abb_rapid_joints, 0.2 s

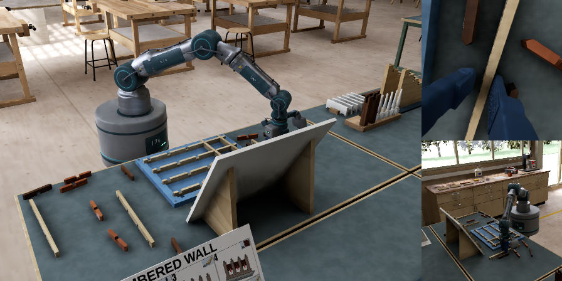R joints -14 59 68 1 52 35, 706 169 8, 1 2 -100, 38 93 2, 24. Torso joints 170. Base. Camera 1267 -1145 825, -50 72 -47, 82 57 0
MoveAbsJ [-13.8,59.3,68.3,1.0,51.5,35.3], vmax, fine, tool0;
g_MoveTo 24.1;
Set_torso [169.6];
Set_base [0.0,0.0,0.0];

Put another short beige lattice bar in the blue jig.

MoveAbsJ [-13.6,59.5,68.7,1.0,50.8,35.1], vmax, fine, tool0;
Set_base [0.0,-0.2,0.0];
